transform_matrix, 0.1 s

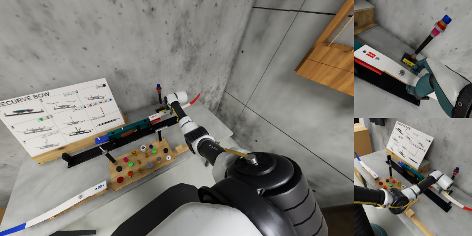R 633 -373 121, 1 10 -100, 99 -11 0, 33, tips 15 24 124, 24 72 125, 7 72 124, -10 43 56, -22 42 51. Base. Head -34 47. Camera 59 -50 756, 56 -38 -73, -57 -82 0
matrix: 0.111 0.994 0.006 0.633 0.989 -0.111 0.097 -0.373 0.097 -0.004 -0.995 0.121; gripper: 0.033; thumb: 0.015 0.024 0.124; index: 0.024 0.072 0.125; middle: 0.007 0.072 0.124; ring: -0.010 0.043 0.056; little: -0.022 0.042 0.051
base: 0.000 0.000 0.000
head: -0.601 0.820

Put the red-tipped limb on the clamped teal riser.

matrix: 0.111 0.994 0.007 0.634 0.988 -0.111 0.109 -0.374 0.109 -0.005 -0.994 0.115; gripper: 0.018; thumb: 0.016 0.043 0.119; index: 0.022 0.062 0.123; middle: 0.006 0.063 0.122; ring: -0.010 0.044 0.055
